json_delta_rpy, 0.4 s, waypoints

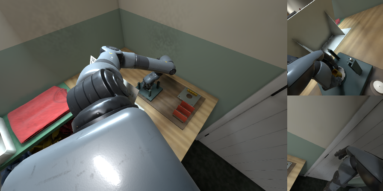R 602 1 560, 0 0 -100, 100 0 0, 96, tips 17 -13 122, 29 106 123, 6 107 125, -18 107 121. L 395 505 56, 1 1 -100, 99 -12 0, 27, tips 18 -25 123, 25 -68 124, 6 -68 124, -13 -42 57. Base. Head 59 55. Camera 87 62 698, 30 49 -82, 86 -51 0

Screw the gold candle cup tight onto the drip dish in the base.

{"right": {"position": {"x": -0.4, "y": 0.1, "z": 0.3}}, "left": {"position": {"x": 0.6, "y": 0.0, "z": 0.3}, "rotation": {"roll": 0.0, "pitch": 0.0, "yaw": 15.8}, "thumb": {"thumb_x": 0.0, "thumb_y": -1.0, "thumb_z": 0.0}, "index": {"index_x": -0.3, "index_y": 0.3, "index_z": 0.0}, "middle": {"middle_x": 0.0, "middle_y": 0.4, "middle_z": 0.0}, "ring": {"ring_x": 0.1, "ring_y": -0.4, "ring_z": -0.6}}, "base": {"forward": 0.0, "left": 0.1, "turn_left": 0.0}, "head": {"pan": 0.0, "tilt": -0.1}}
